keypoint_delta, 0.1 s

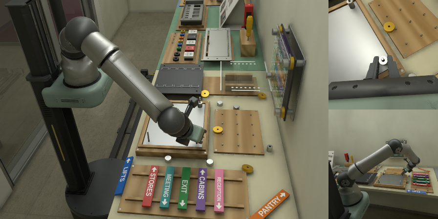R 58 731 836, 35 77 54, 84 0 -54, 18. Base. Camera 786, -4 59 81, 100 7 0

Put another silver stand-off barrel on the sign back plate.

R500503500515500490485500510
